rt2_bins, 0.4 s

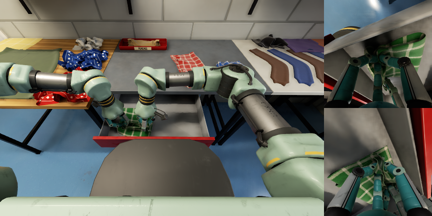R 384 83 704, -22 14 -97, -44 87 23, 0, tips 0 -5 147, 9 7 149, -6 2 149. L 400 191 703, -5 -14 -99, 98 16 -8, 3, tips 0 12 144, 7 -3 143, -8 -5 143. Base. Head 0 52. Camera 101 2 1204, 62 0 -79, 0 -100 0

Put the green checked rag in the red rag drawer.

0 122 129 123 128 131 129 170 128 128 128 128 128 128 128 128 128 123 129 123 128 128 128 218 128 128 128 128 128 128 128 128 128 128 128 128 128 128
